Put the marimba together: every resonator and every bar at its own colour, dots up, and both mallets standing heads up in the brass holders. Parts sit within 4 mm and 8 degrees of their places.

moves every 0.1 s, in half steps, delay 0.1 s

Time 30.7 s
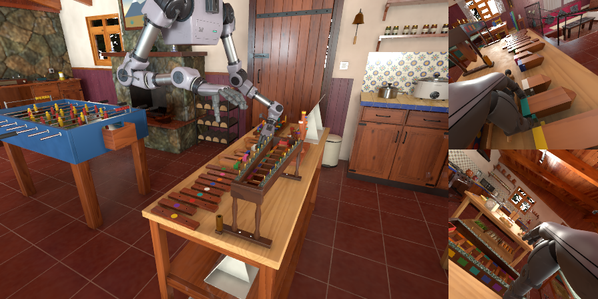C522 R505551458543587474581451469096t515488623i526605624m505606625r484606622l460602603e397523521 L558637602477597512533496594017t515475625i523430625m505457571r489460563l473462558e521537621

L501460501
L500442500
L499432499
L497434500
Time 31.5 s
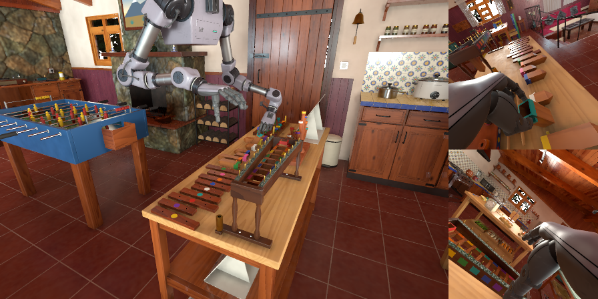C522 R505551458543587474581451469096t515488623i526605624m505606625r484606622l460602603e397523521 L558616602478597512533496594017t514475624i523430625m505457570r489459562l473462556e510534636

hold
hold
hold
L501488499500498500500t502493499i499508499m500500498r500500498l500499498
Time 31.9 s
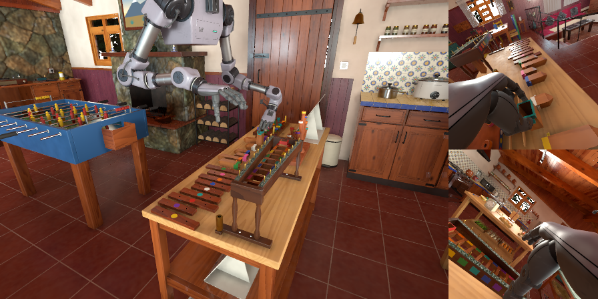C522 R505551458543587474581451469096t515488623i526605624m505606625r484606622l460602603e397523521 L558615602477597512533496594017t514475624i523430625m505457570r489459562l473462556e510534637

L504472499500496500500t502492498m500500497r500500497
L514454495500488500500l500500498
L524440491500478500500i499508498m500500497r500499497l500499498
L535432487500470500500m500499498
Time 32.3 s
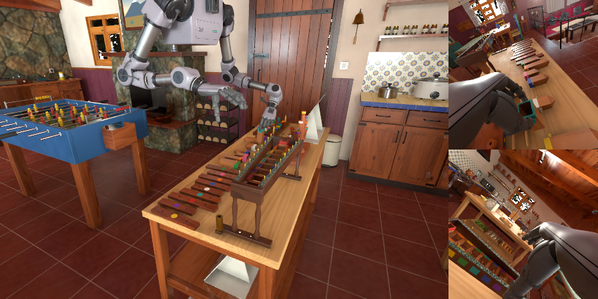C522 R505551458543587474581451469096t515488623i526605624m505606625r484606622l460602603e397523521 L560608601477597511527496596016t515475624i522431626m505457567r488459560l473462554e510531643

L539432486500464500500
L539434483500462500500
L539436483500464500500
L540436485499464499500
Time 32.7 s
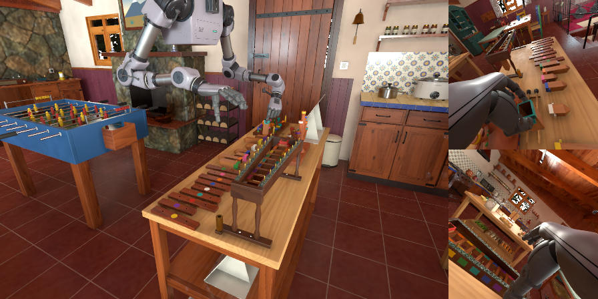C522 R505551458543587474581451469096t515488623i526605624m505606625r484606622l460602603e397523520 L569591597475597504498495600017t515475624i522431626m505456565r488458558l472461553e513524652

L542434483499462499500
L540434485499462499500
L539436483499464499500
L539436483501464499500
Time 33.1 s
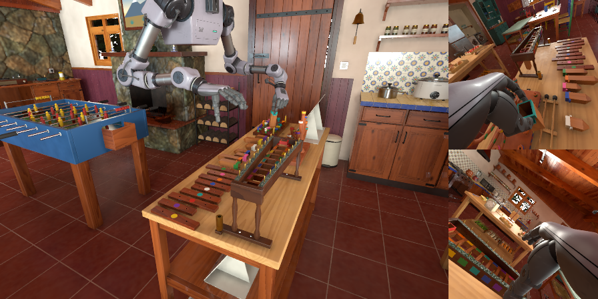C522 R505551458543587474581451469096t515488623i526605624m505606625r484606622l460602603e397523520 L577579594476597498474495596017t515475624i522431626m505456565r488458558l472461553e517517661

L539434483501464499500
L540434485499464499500
L540436485499464499500
L539436483500462500500
